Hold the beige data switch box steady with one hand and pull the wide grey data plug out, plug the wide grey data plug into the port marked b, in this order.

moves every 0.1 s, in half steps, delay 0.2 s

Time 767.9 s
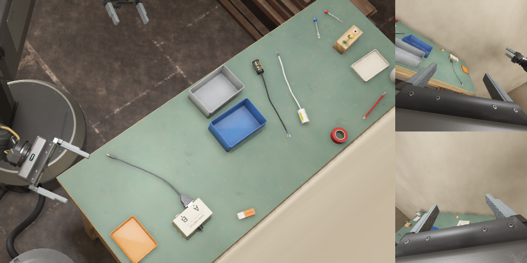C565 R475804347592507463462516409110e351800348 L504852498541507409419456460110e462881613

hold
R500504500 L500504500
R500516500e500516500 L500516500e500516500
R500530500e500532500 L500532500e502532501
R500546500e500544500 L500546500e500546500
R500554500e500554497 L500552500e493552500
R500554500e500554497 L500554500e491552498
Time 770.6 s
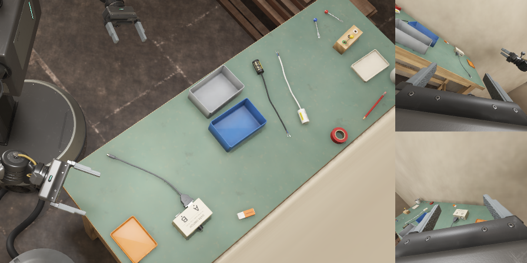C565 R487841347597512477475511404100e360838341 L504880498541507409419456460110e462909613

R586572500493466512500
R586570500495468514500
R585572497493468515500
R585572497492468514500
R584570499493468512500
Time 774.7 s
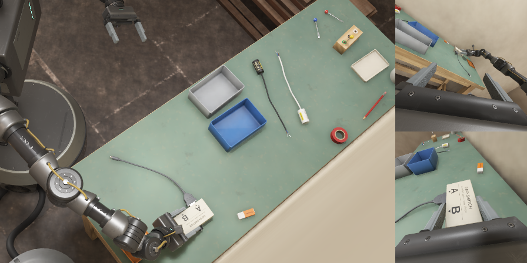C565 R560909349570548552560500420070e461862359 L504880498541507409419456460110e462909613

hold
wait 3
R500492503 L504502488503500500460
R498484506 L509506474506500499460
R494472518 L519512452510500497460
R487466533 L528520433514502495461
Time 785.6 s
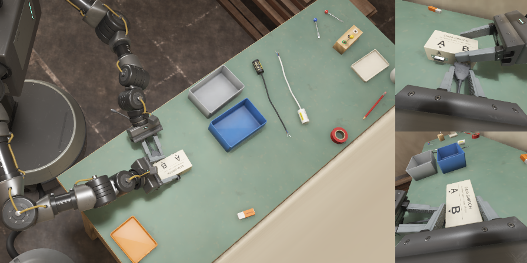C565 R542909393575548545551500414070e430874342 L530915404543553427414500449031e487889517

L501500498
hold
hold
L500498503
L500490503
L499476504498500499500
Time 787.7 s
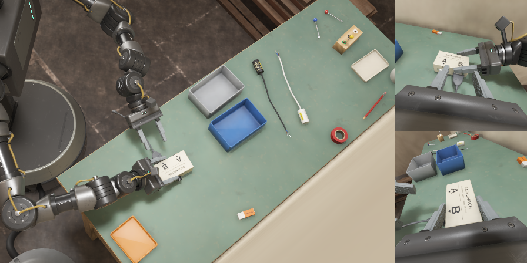C565 R544905388575548545552500414070e431871341 L529893407545544422413500450054e491884521

R540498398500494500500
R540498398498494499500
R537498405498494499500
R534498415498496499500
R527500435500498500500
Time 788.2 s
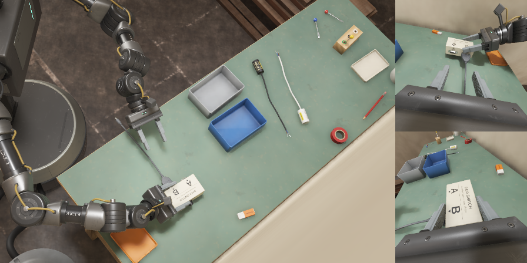C565 R553903364572548550557500418070e444866346 L529893406545544422414500450054e491884521

R523500440497500498500
R521508443 L502502497
R511524473
R505524486
R501520496
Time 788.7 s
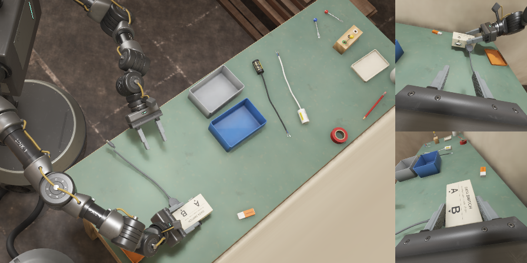C565 R559905349570548552560500420070e460860357 L529893406545544422413500450054e491884521

R501512498 L499498502
L498500499
R500500500
hold
hold
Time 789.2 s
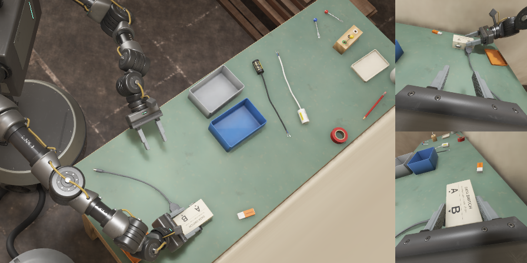C565 R559909348570548552560500420070e462861360 L529893406545544422413500450054e491884521

R499500502500500500522
hold
hold
hold
hold
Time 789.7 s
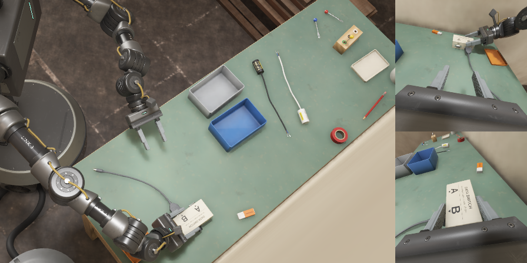C565 R559909348570548552560500420082e462861360 L529893407545544422413500450054e491884521

hold
R498494499
R494484495
R486462489
R473440482
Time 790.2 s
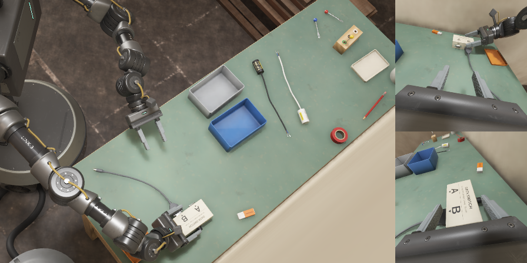C565 R559908348570548552560500420092e461861359 L529893407545544422413500450054e491884521

R464424475
R461422472
R465432476
R475454483e488472489
R486476492e498484499
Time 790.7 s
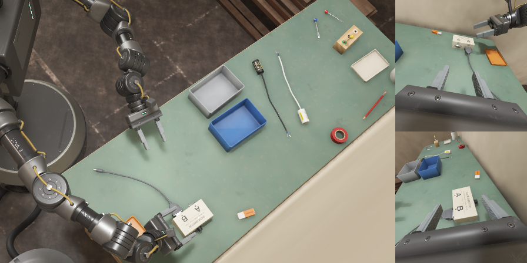C565 R552892342571548552559500419092e454853352 L529893406545544422413500450054e491884521

R497490498e502492501
hold
hold
R499500502
hold
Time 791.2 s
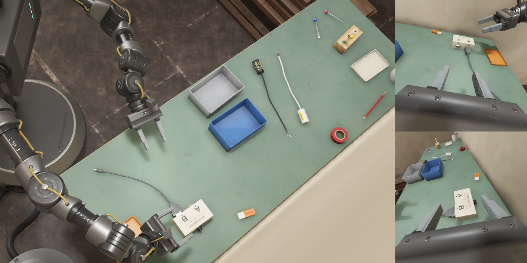C565 R549888341570548552560500420092e452849351 L529893407545544422413500450054e491884521

hold
hold
hold
hold
hold
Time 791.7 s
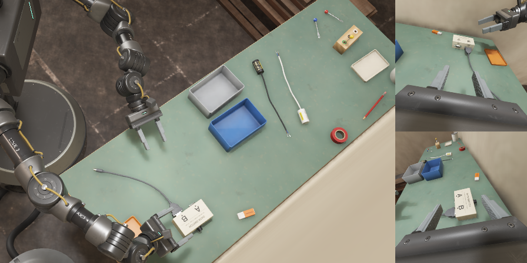C565 R549888341570548552560500420092e451849350 L529893407545544422413500450054e491884521

hold
hold
hold
hold
hold
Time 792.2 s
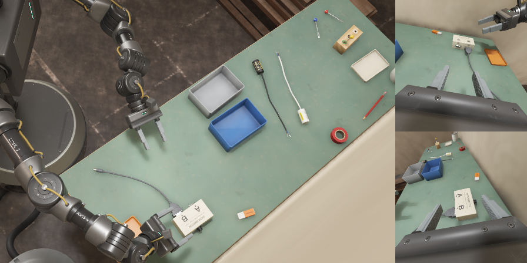C565 R549888341570548552560500420092e451849350 L529893407545544422413500450054e491884521

done
